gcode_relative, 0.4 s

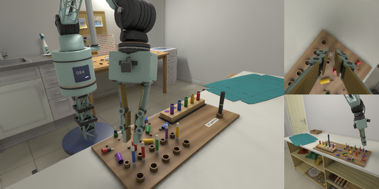R 1047 -210 133, 13 -22 -97, -86 -50 0, 20. Base. Camera 1399 -447 440, -72 58 -39, 64 76 -5

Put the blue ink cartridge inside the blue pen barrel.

G91 G1 X1.3 Y-0.4 Z-18.4
